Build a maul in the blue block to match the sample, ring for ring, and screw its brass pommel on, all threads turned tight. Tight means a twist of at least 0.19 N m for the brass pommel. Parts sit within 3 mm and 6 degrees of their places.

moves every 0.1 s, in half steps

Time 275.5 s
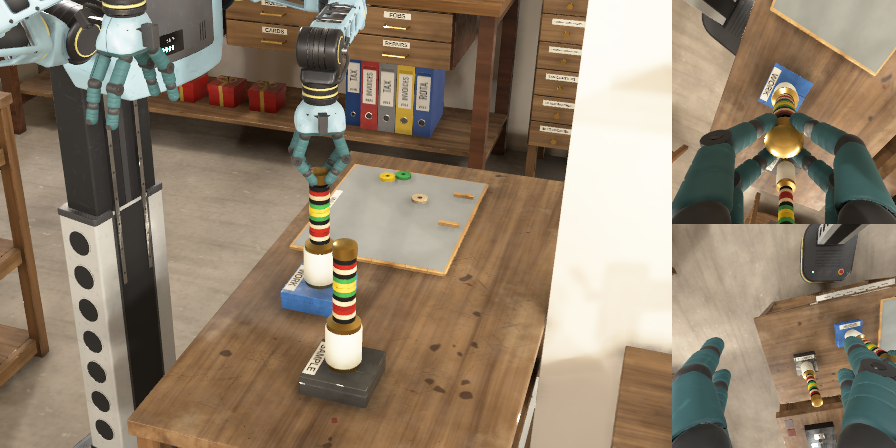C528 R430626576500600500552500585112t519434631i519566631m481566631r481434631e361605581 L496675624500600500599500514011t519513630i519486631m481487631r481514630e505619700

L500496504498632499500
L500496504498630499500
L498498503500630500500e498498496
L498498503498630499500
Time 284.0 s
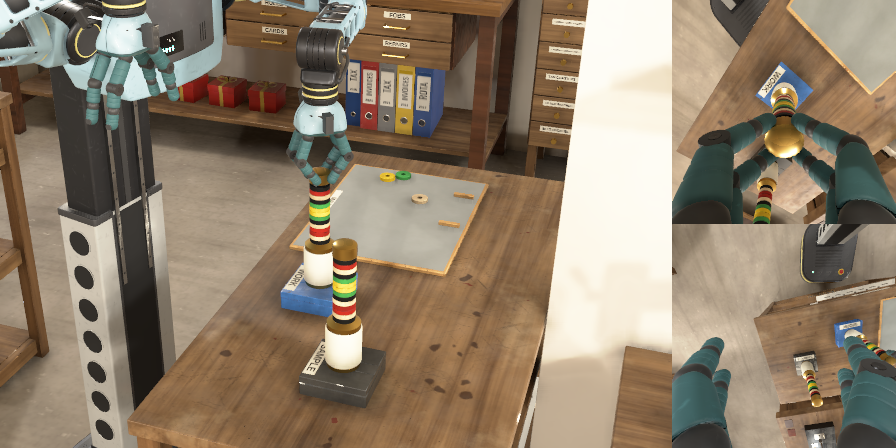C528 R429626576500600500552500585112t519434631i519566631m481566631r481434631e361605581 L496675624500600500597500524013t519514630i519485631m481488629r481515630e505619701

L498496503500632500500e498498496
L498498503500632500500
L499498506498630499500
L497496505497632501500
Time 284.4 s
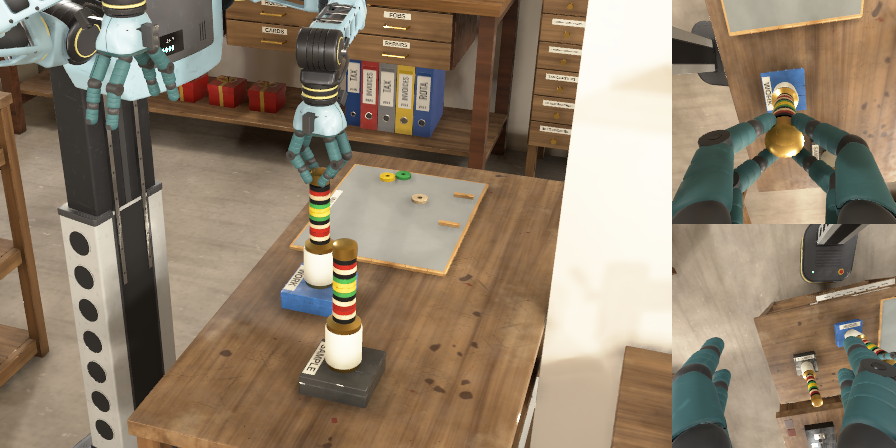C528 R430626576500600500552500585112t519434631i519566631m481566631r481434631e361605581 L496675624500600500590500455013t519514630i519485631m481488629r481515630e505619700

L499496506498632499500e501498498
L500498504500632500500
L500498504500624500500
L498496503500586500500
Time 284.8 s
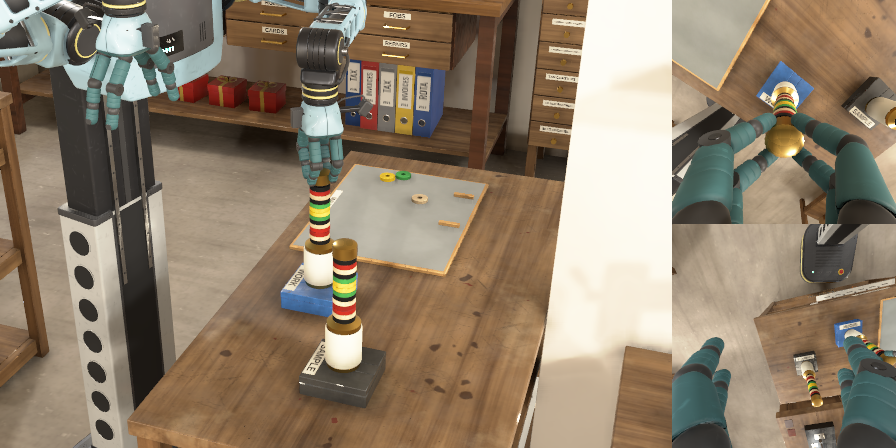C528 R430626576500600500552500585112t519434631i519566631m481566631r481434631e361605581 L496675624500600500530500405013t519514630i519485630m481488629r481515630e505619700

L498496503498544499500
hold
Lt499495498i501513495m501509496r501487495
Li501513495m501509496r501487495
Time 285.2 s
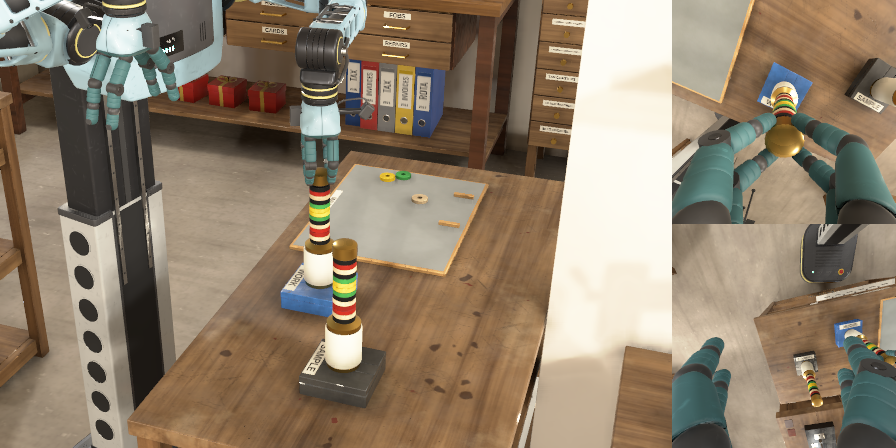C528 R430626576500600500552500585112t519434631i519566631m481566631r481434631e361605581 L496675624500600500512500401014t519515630i519485631m481488630r481515630e505620701

Li501514494m501509496r501487495
Li501514494m501509496r501487495
hold
L500494504
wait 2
L498494503500498500500t500497499i500507497m500505498r500493497
L498494503500496500500t501500500i500501500m500501500r500500499
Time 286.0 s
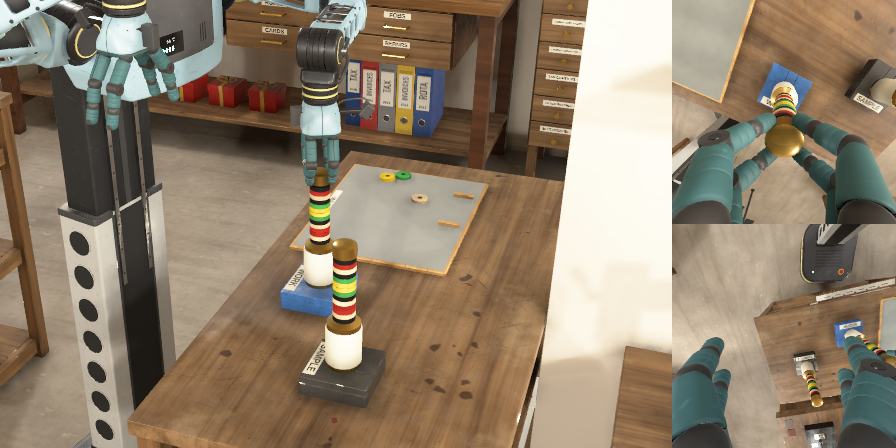C528 R430626576500600500552500585112t519434631i519566631m481566631r481434631e361605581 L496675624500600500513500401015t519515630i519484631m481487630r481515630e505620701

L498494503500492500500t500502500i500498500m500498500r500502500
L497496505500482500500t500504500i500496500m500496500r500504500
L498496503500446500500t499507500i500493500m500492500r500506500e499494497
L500498504500408500500t499508501i500492500m500491501r500507501
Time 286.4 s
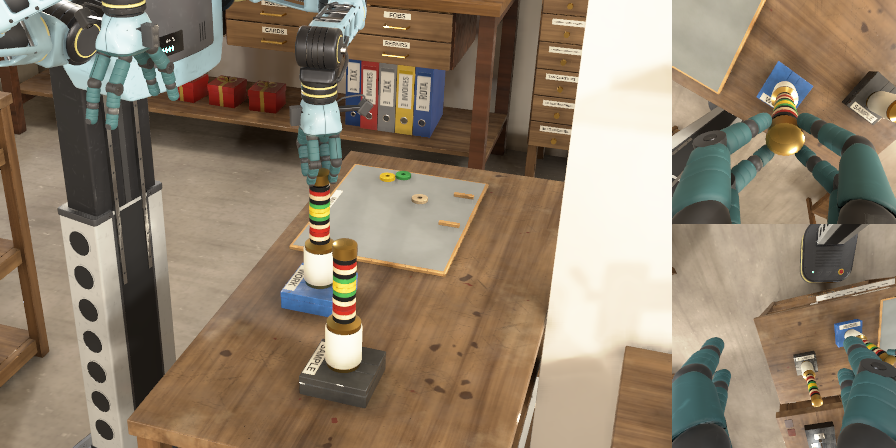C528 R429626576500600500552500585112t519434631i519566631m481566631r481434631e361605581 L496675624500600500532500405026t519521630i519479631m481481630r481520630e505619701

L500498504500382500500i500495500r500505501
L500500504502372501500t500502500i500498500m500497500e499500497
L498500503502370501500t500499500m500499500r500501500
L498500503502368501500t500499500
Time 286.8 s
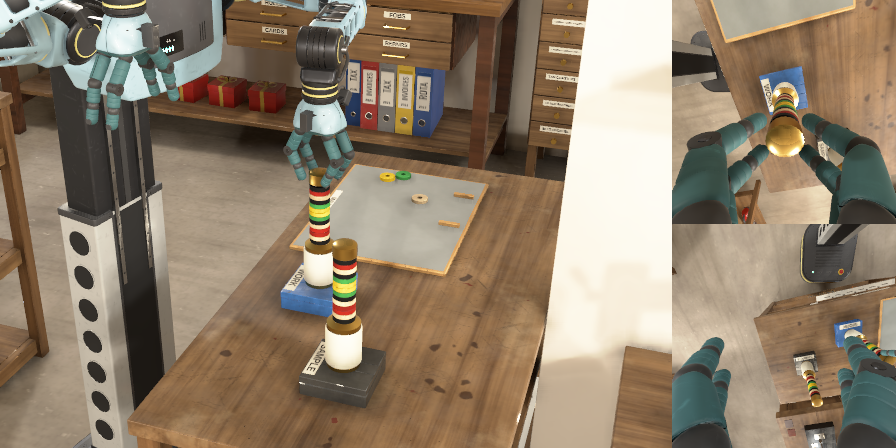C528 R430626576500600500552500585112t519434631i519566631m481566631r481434631e361605581 L496675624500600500589500455033t519524631i519476631m481476631r481524631e505619701

L498498503500370500500e499500497
L500498504500370500500
L500498504500370500500e501496498
L500500504500368500500
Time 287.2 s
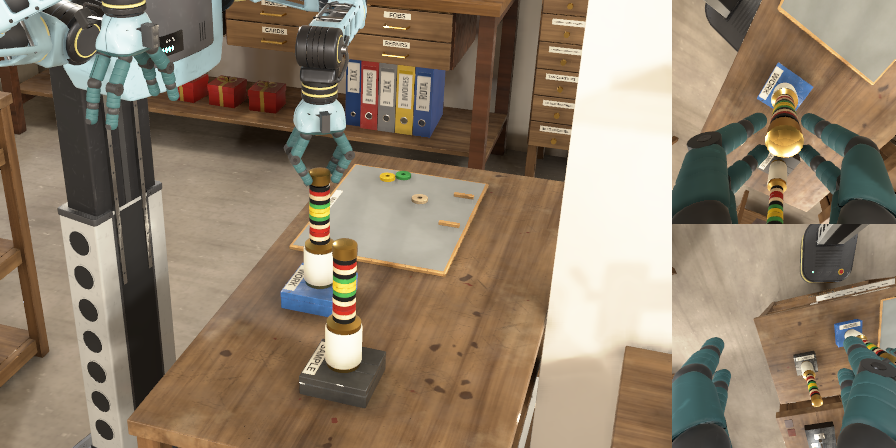C528 R429626576500600500552500585112t519434631i519566631m481566631r481434631e361605581 L496675624500600500597500523032t518524631i519476631m481476631r481524631e505619701

L498500503502368501500
L499498502502368501500e499498495
L499498502500370500500
L500498504500370500500
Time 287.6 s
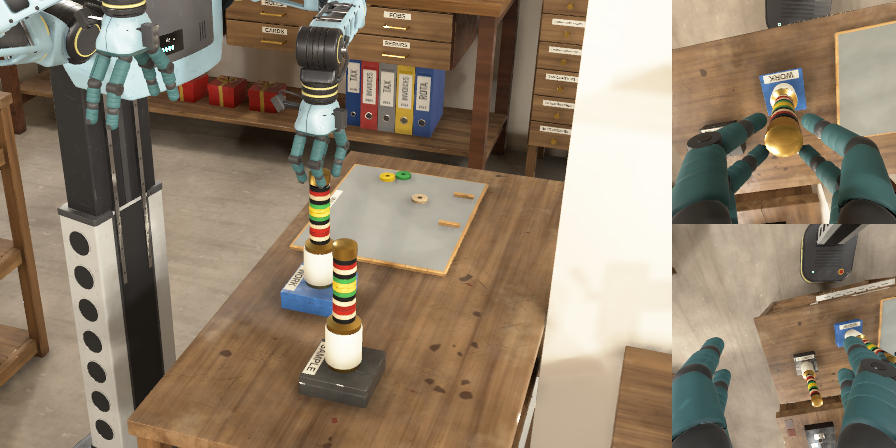C528 R429626576500600500552500585112t519434631i519566631m481566631r481434631e361605581 L496675624500600500550500587032t518524631i519476631m481476631r481524631e505619700

L500500504500370500500e501498498
L500498504500370500500
L498498503500368500500
L498498503500368500500e499500497
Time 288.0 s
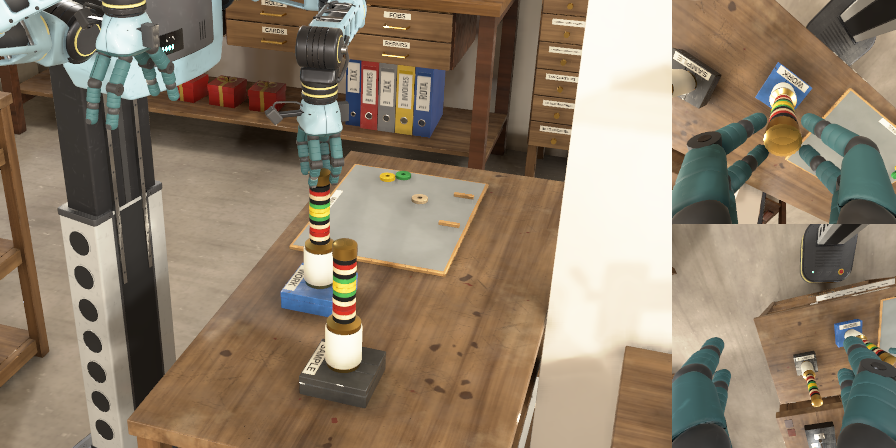C528 R430626576500600500552500585112t519434631i519566631m481566631r481434631e361605581 L496675624500600500463500593032t518524631i519476631m481476631r481524631e505618700

L498498503500370500500
L500498504500370500500
Re502498501 L500500504500370500500e498496499
L500500504500368500500
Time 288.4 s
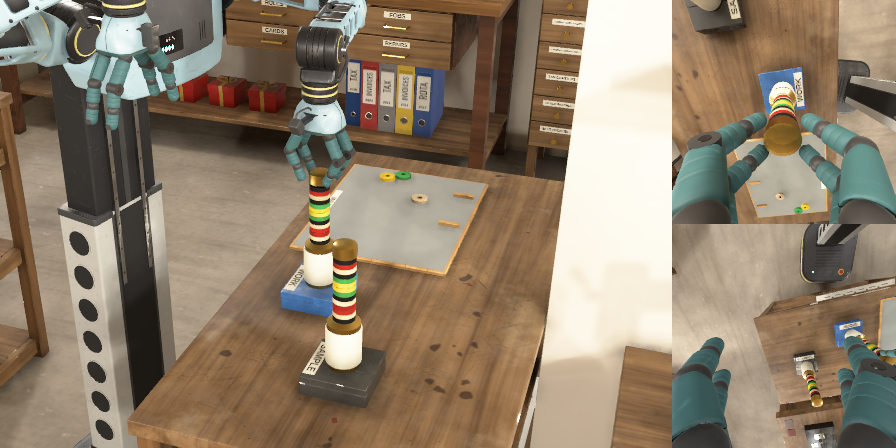C528 R429626576500600500552500585112t519434631i519566631m481566631r481434631e361605581 L496675625500600500407500538032t518524631i519476631m481476631r481524631e505618701

L499498502500368500500
L498498503500370500500
L498498503500370500500e497496498
L500498504500370500500
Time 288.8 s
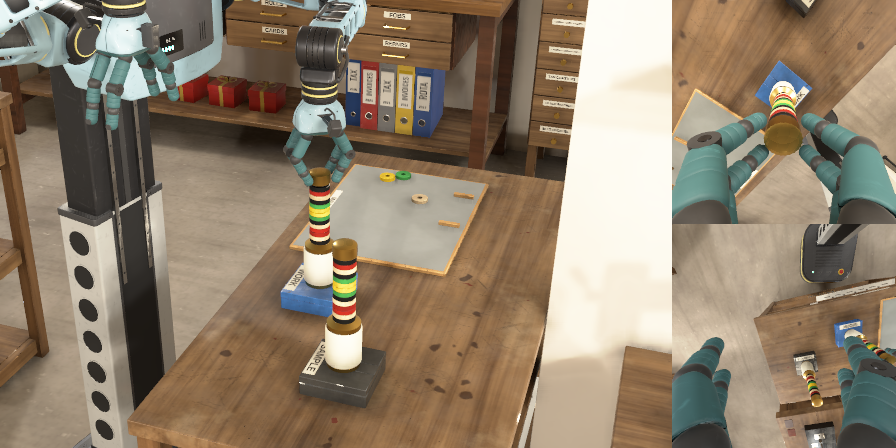C528 R429626576500600500552500585112t519434631i519566631m481566631r481434631e361605581 L496675624500600500409500459032t518524631i519476631m481476631r481524631e505618701

L500498504500368500500
L498498503500376500500
L498500503500414500500
L498500503500456500500
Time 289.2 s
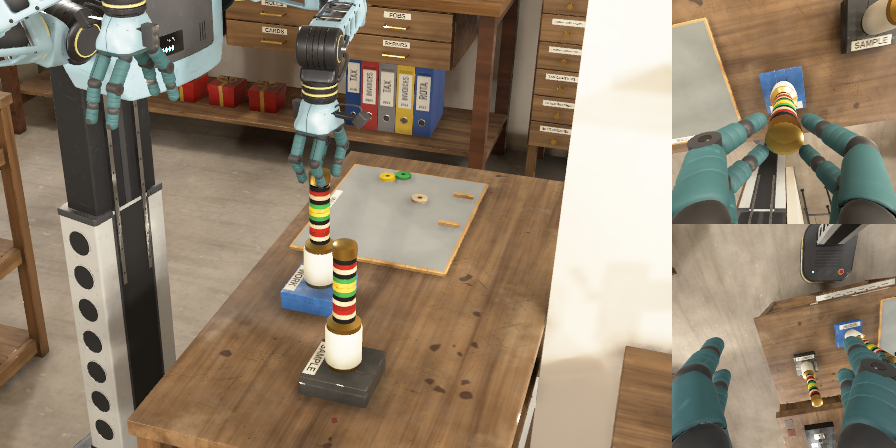C528 R429626576500600500552500585112t519434631i519566631m481566631r481434631e361605581 L496675624500600500453500412032t518524631i519476631m481476631r481524631e505618701

hold
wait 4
L501500503
hold
hold
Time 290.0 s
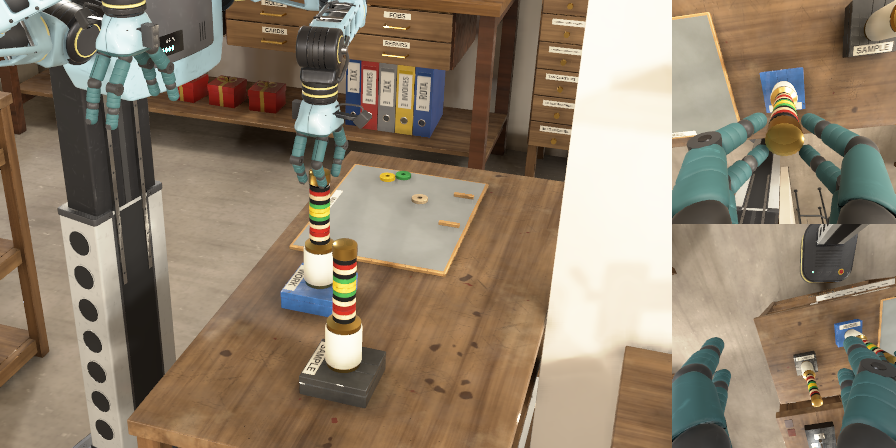C528 R429626576500600500552500585112t519434631i519566631m481566631r481434631e361605581 L496675624500600500456500410032t518524631i519476631m481476631r481524631e505618701

hold
L498500503500502500500t500496500i500505500m500504500r500495500
L498500503500506500500e497492498
L498500503500508500500t500496500i500505500m500504500r500495500e498496496
L500498504500516500500t500496500i500505500m500504500r500495500e498498496
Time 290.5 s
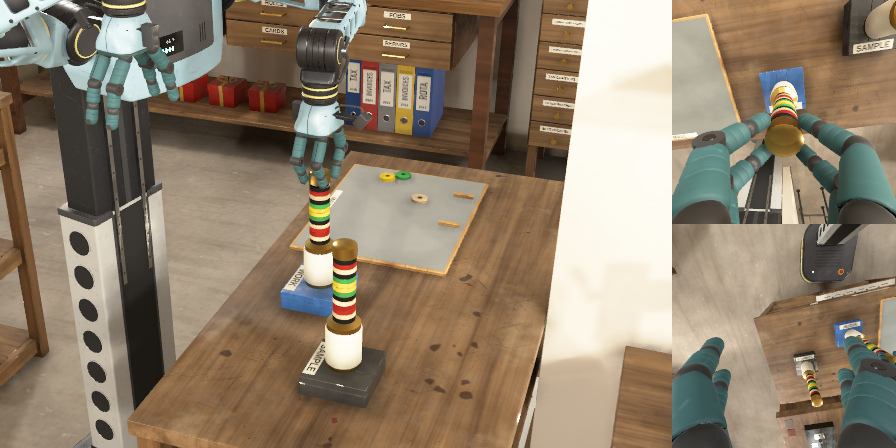C528 R429626576500600500552500585112t519434631i519566631m481566631r481434631e361605581 L496675624500600500453500412024t518520631i519480631m481480631r481520631e505618701

L500498504500550500500t500496500i500505500m500504500r500495500
L500498504500590500500t500496500i500505500m500504500r500495500
L498498503498618499500t500501500i500502500m500504500r500498500e498498496
L498500503498628499500i500500499m500504500r500500499
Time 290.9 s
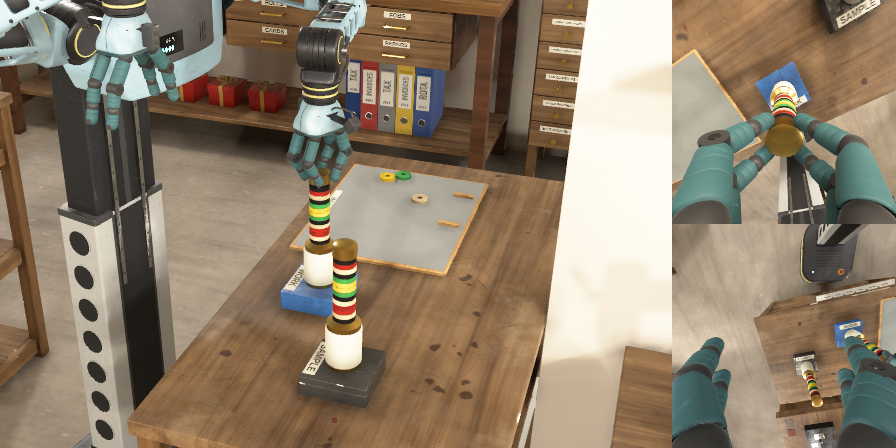C528 R430626576500600500552500585112t519434631i519566631m481566631r481434631e361605581 L496675624500600500419500441018t519517631i519483632m481483631r481517632e505618700

L498500503498632499500t500495499i500508497m500506498r500491497
L500498504499632502500t500489497i500516494m500512495r500483494
L498498503499632502500t500485494i500523490m500519491r500477490e498504496
L500498504500632500500
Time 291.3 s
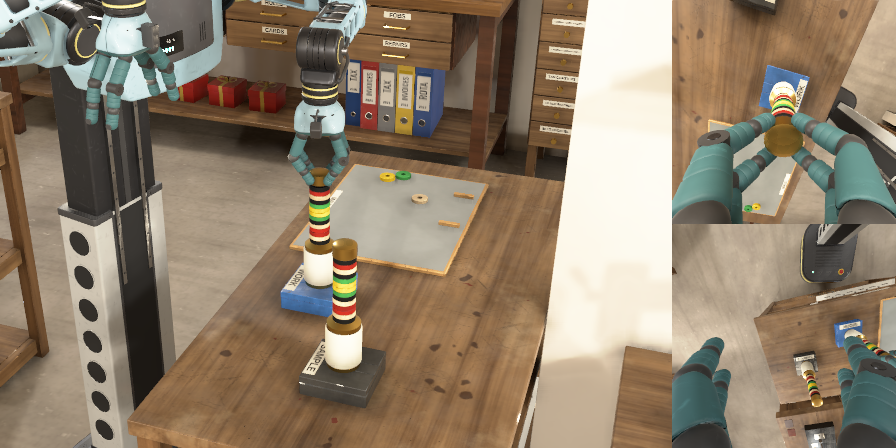C528 R430626576500600500552500585112t519434631i519566631m481566631r481434631e361605581 L496675624500600500401500517014t519514630i519484631m481487630r481514631e505619701

L498498503498632499500t500490496
L498498503498632499500e499500497
L498498503497630501500
L498498503500630500500
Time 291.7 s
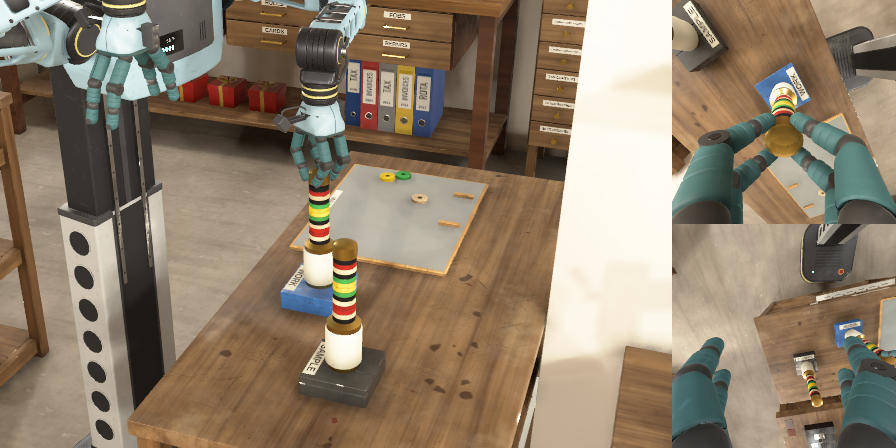C528 R430626576500600500552500585112t519434631i519566631m481566631r481434631e361605581 L496675624500600500444500583013t520513630i519484631m481488630r481514631e505619701

L498498503500630500500e498500496
L498498503500632500500
L498498503500632500500
L500498504500632500500e499500497
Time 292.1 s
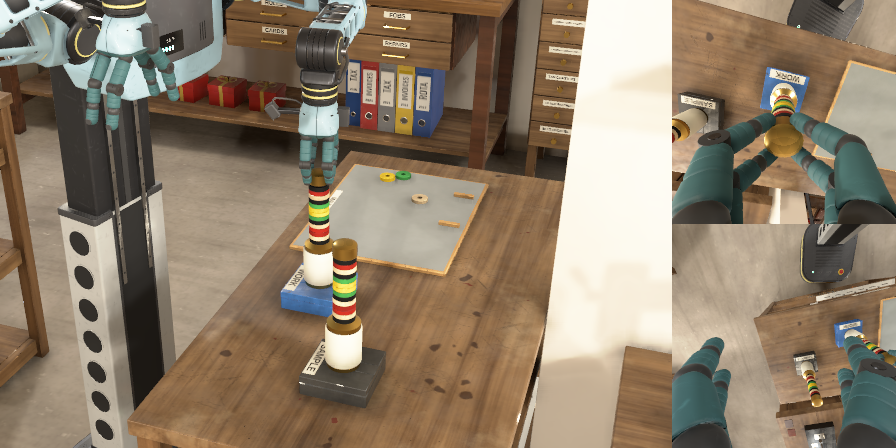C528 R430626576500600500552500585112t519434631i519566631m481566631r481434631e361605581 L496675624500600500521500598013t520513630i519484631m481488630r481514631e505619700

L500498504497632501500
L500498504497632501500
L498498503500632500500e498500496
L498498503500630500500
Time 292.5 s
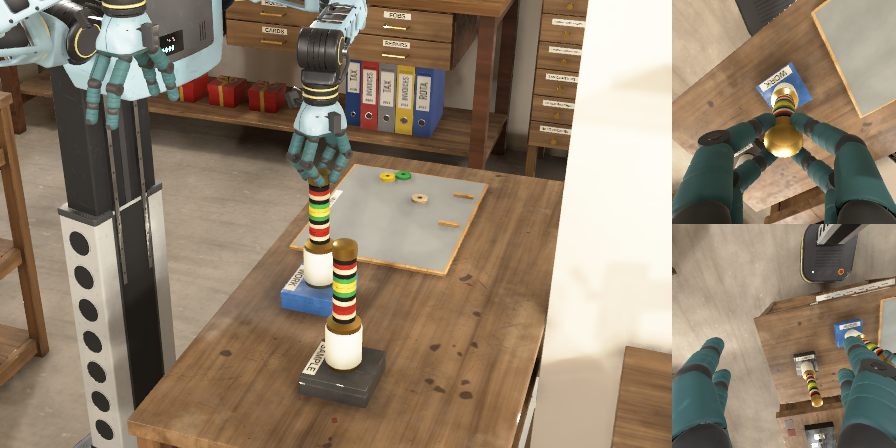C528 R430626576500600500552500585112t519434631i519566631m481566631r481434631e361605581 L496676624500600500586500552013t520513630i519484631m481488630r481514631e505619701

L498498503500630500500
L498498503498632499500e499498497
L498498503498632499500
L500498504498632499500
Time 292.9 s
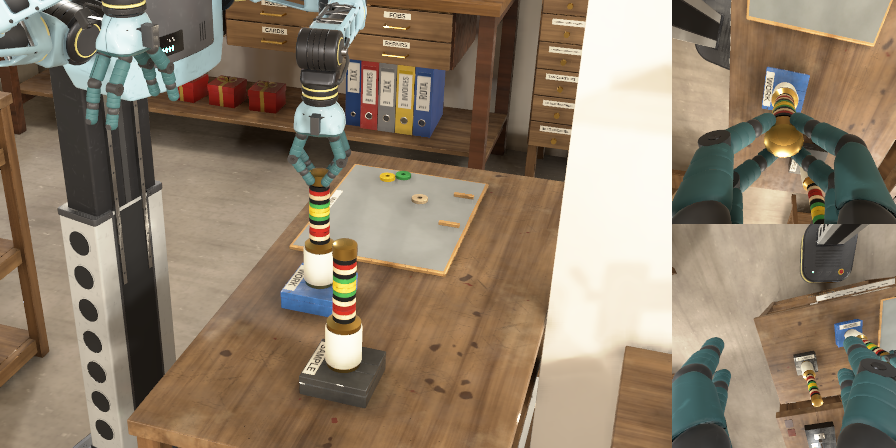C528 R430626576500600500552500585112t519434631i519566631m481566631r481434631e361605581 L496676624500600500597500474013t520513630i519484631m481488630r481514631e505619700

L500498504500630500500
L500498504500632500500e499498497
L498498503498632499500
L498498503497624501500
